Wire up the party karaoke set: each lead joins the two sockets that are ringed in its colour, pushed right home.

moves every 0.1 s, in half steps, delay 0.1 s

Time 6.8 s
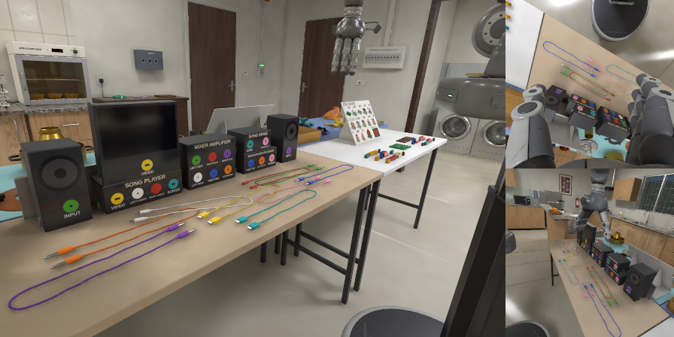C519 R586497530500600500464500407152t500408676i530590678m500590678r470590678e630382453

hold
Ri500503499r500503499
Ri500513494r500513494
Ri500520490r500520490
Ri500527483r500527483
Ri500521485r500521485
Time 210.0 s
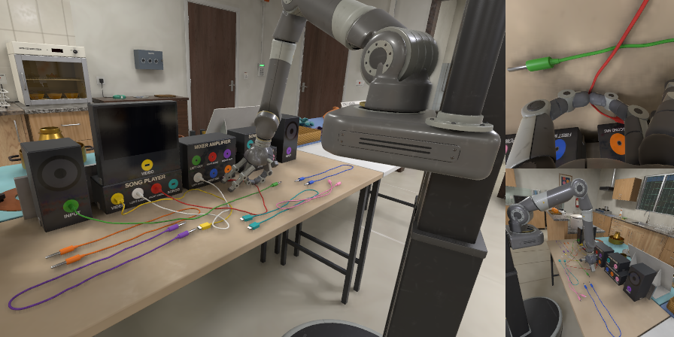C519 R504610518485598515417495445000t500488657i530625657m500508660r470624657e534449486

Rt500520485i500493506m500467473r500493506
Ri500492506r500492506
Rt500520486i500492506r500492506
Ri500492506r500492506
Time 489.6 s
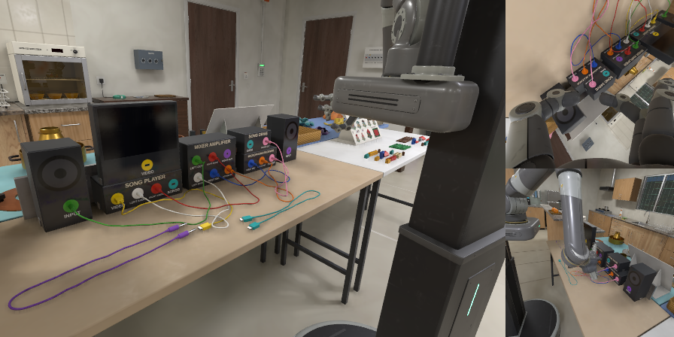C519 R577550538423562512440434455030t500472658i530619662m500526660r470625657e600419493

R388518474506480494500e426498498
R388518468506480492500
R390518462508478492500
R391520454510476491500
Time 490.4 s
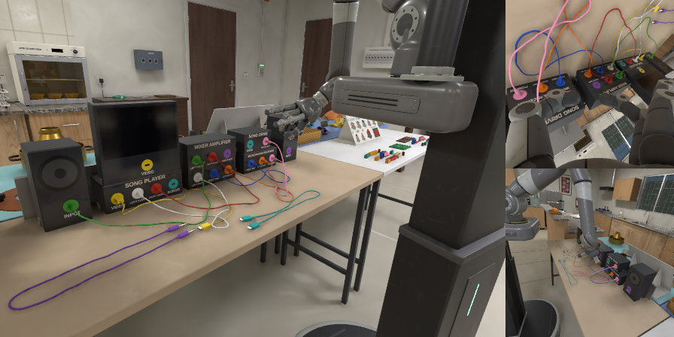C519 R528559521430571495453449428030t500472658i530619662m500526660r470625657e569418489

R420518429517472489500
R428518424517470489500
R435518420517470489500
R443518417517470489500e450488459
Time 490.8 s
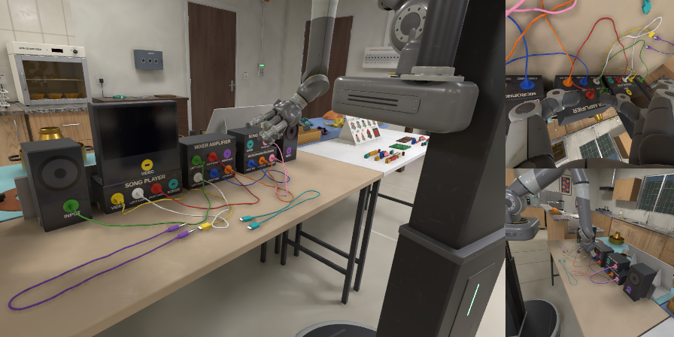C519 R512563507437577491465461415030t500472658i530619662m500526660r470625657e555415481

R453516417517470487500e456488458
R463516416515470487500e457488456
R471514418515470487500e459490454
R479514419515470487500e463490456
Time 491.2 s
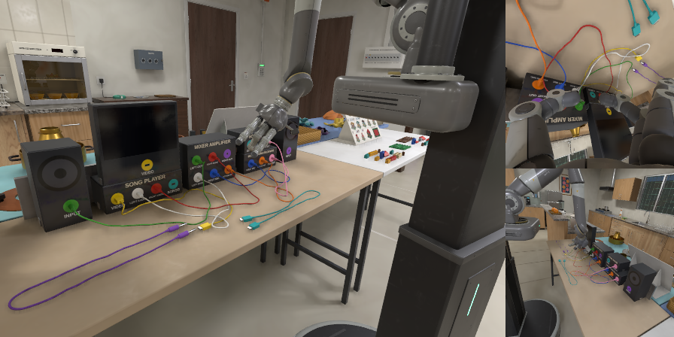C519 R500567486448584488486478404030t500472658i530619662m500526660r470625657e544413472

R485512421513470489500e468492458
R492510424511470489500e472492458
R498510430509472489500e476492459
R502508434509474489500e478494463
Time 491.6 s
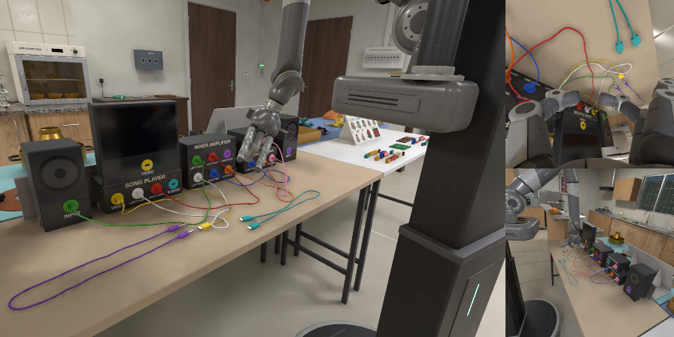C519 R496570468459590487508489401030t500472658i530619662m500526660r470625657e537411462

R505506440509476489500e482492465
R507506448507478490500e484494469
R509506453508480492500e486496471
R510504457506482492500e489496475
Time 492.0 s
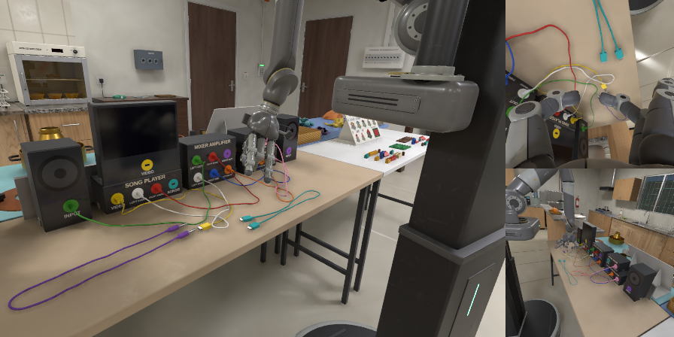C519 R497572456467594486524494403030t500472658i530619662m500526660r470625657e532410454

R510504463504484494500e491496478
R510502469504486494500e493498482
R509502477504490496500e495498486
R507502484504492496500e497498490
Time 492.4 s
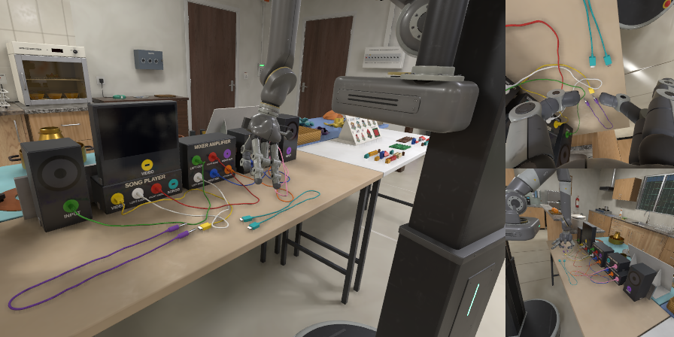C519 R500573446475596486538497407030t500472658i530619662m500526660r470625657e530409448

R505502488e498500494
hold
R502500498500498500500
hold
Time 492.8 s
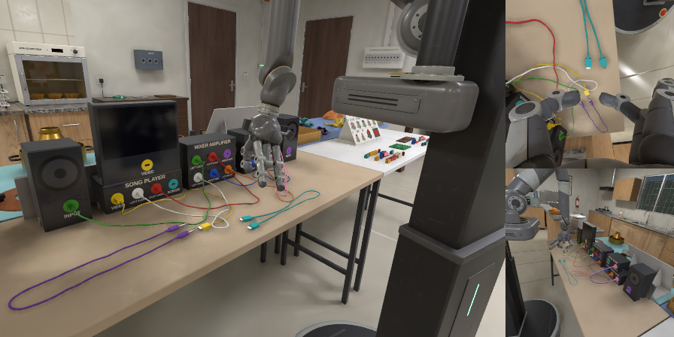C519 R501573444477597487541498409030t500472658i530619662m500526660r470625657e529409447

hold
R502486502
R506480504
R506512504
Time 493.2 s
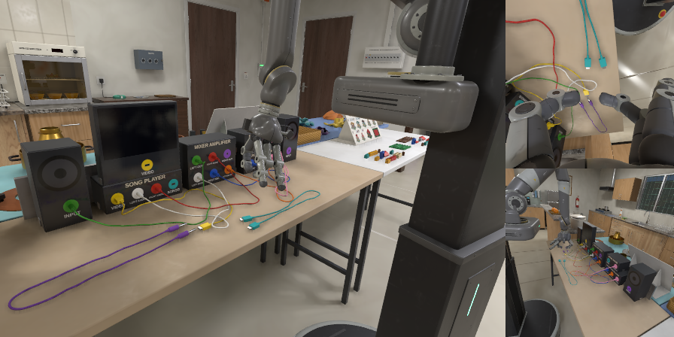C519 R501573444478597487542498409030t500472658i530619662m500526660r470625657e531408447

R502556500498502500500
R494588498
R494598498
R498584500
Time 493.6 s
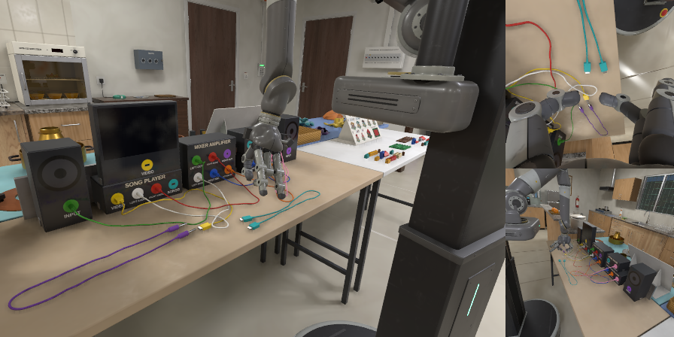C519 R501582444478596486541496409030t500472658i530619662m500526660r470625657e521417446

R500562500
R500538500
R500520498
R500508500
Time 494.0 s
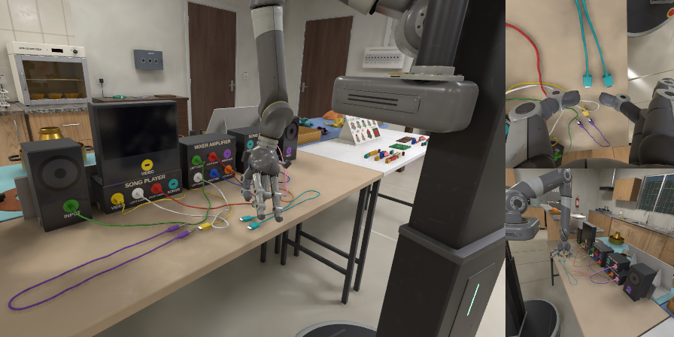C519 R501596444478596486541497409030t500472658i530619662m500526660r470625657e511432445

R500502500
hold
hold
hold
hold
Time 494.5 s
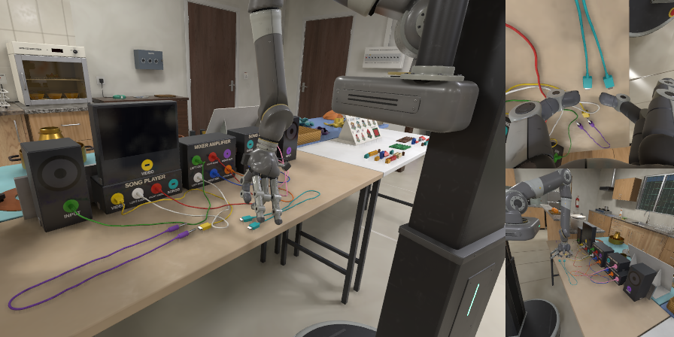C519 R501598444477596487541497409030t500472658i530619662m500526660r470625657e510433444

hold
R502512502500498500500
R504526506502494500500
R504542508502494500500
R502548506500494500500
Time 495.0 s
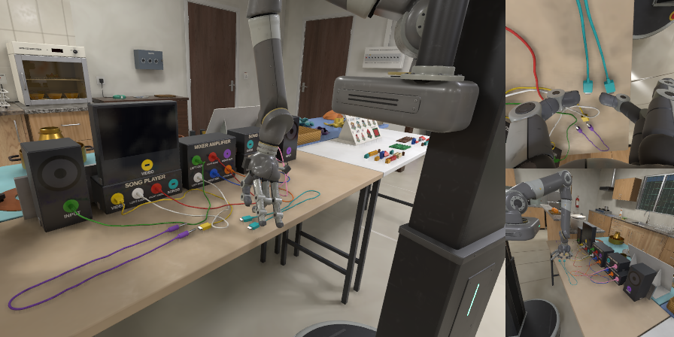C519 R501602444478597487543498410030t500472658i530619662m500526660r470625657e508436444

R502542502
R502530502
R500520500
R500512498
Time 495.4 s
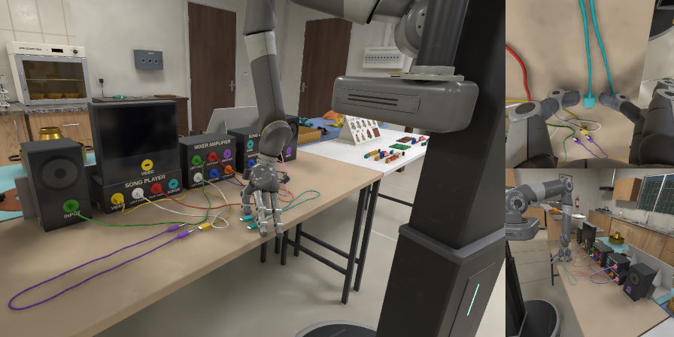C519 R502610445478597486545497411029t500472658i530619662m500525659r470625657e505446446

R500512498t500504500m500497501
Rt500504501
hold
Rt500503501m500497501
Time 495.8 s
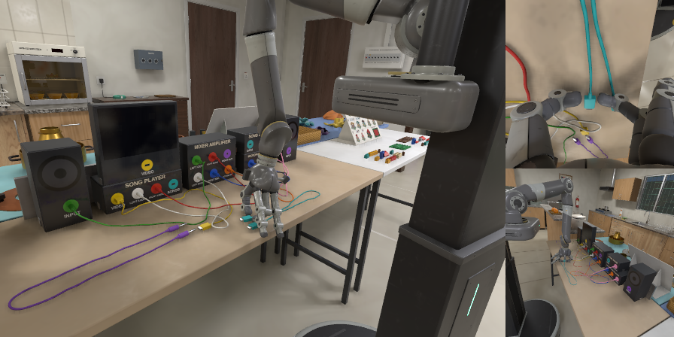C519 R502610445478597486546497411024t500475657i530619662m500522659r470625657e505446446

Rm500497501
Rt500502501m500497501
Rt500502501m500497501
Rt500503501m500497501
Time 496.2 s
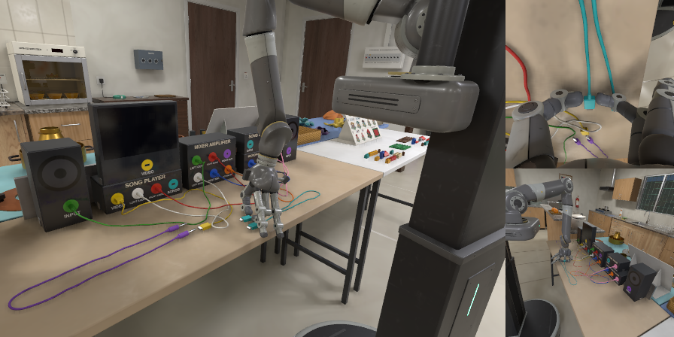C519 R502611446478597486546497411018t500477656i530619662m500519659r470625657e505446446

Rm500497501
Rt500503502m500496501
Rt500501500i500505495m500496498r500499501
Rt500509496i500502498m500483491r500494505
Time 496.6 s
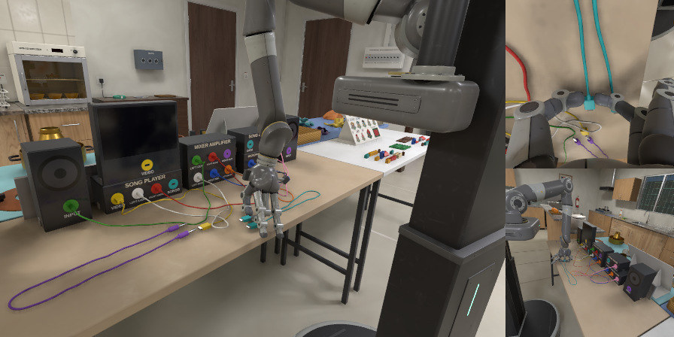C519 R502611445478597486545498411014t500480657i530619662m500517659r470625657e504446445

Rt500516491i500499501m500472482r500493506
Rt500519489i500496503m500469478r500492506
Rt500520489i500494504m500468478r500492506
Ri500494504r500492506
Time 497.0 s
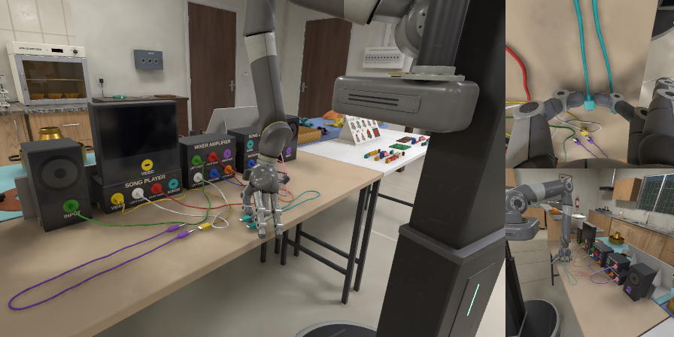C519 R502611445478597486546498411013t500480656i530616664m500516659r470618663e504446446

Rt500521488i500492505r500492505
Ri500492505r500492505
Ri500492505r500492505
R500504496i500493504r500492505
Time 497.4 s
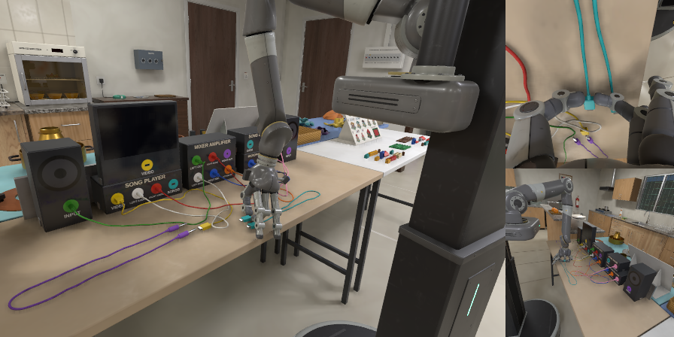C519 R502611445478597486546497411013t500480656i530607670m500516659r470608669e505446446

R500494496m500467477r500492505
R500482496
R500470498t500519488i500497501m500469478r500496502
R500460500t500517489i500495502m500474482r500497501
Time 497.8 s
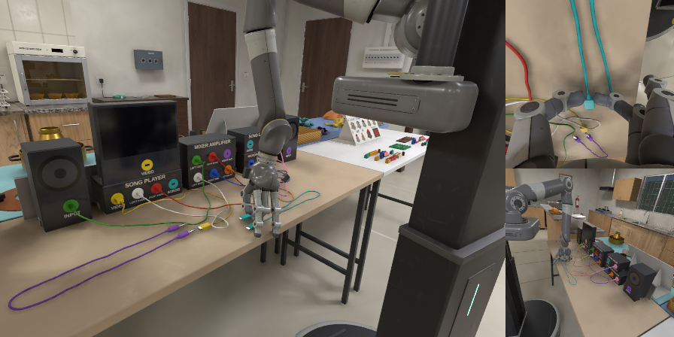C519 R502609445478597486545497411012t500480658i530600674m500516660r470599675e505444445

R500452500t500514492i500493503m500479487r500495502
R500456500t500510494i500493503m500484491r500495502
R500470500m500485491
R500484502i500499500
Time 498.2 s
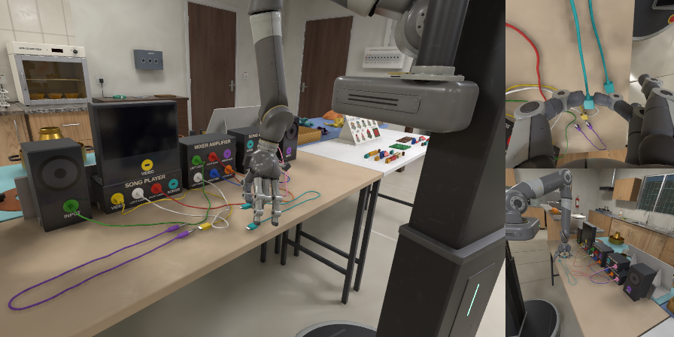C519 R502598445478597486545498411012t500480658i530592677m500515660r470593677e509434445

Ri500501499
R500498500i500502499r500501499
Ri500502499
hold
hold
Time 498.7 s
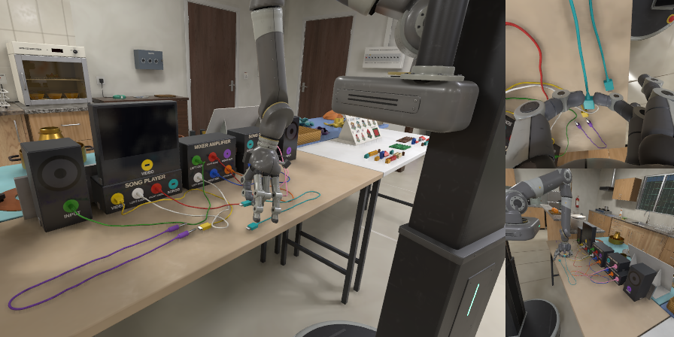C519 R502597445478597486545497411012t500480658i530593677m500515660r470593677e511432445

R498488500
R496472500500502500500
R486458505502512500500
R472450508502522502500
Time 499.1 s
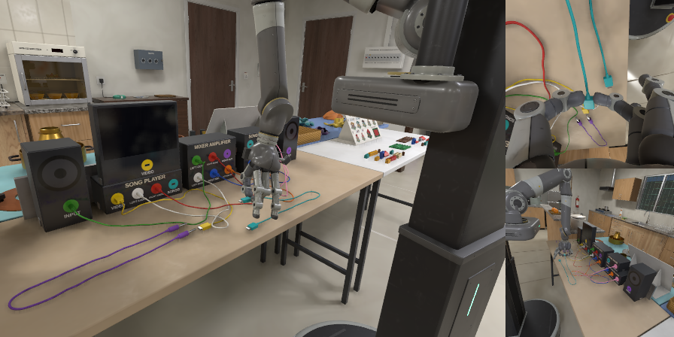C519 R501593445478597487543498410012t500480658i530594676m500515660r470594677e512429445

R460458508500530502500t500511493i500501500m500484490r500501500
R453470513502534500500t500514492m500480488
R445484517502534500500t500516490m500477485
R443494515502534502500t500518489m500474483
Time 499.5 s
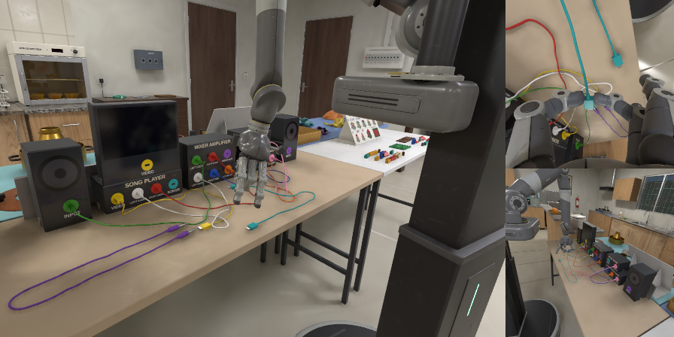C519 R492585448475597494521499402012t500480658i530595676m500515660r470595676e518420443

R445502517502532502500t500520487m500471480
R445506517502532502500t500522485m500469477
R445512519502534500500
R447516519504534500500t500524484m500466476
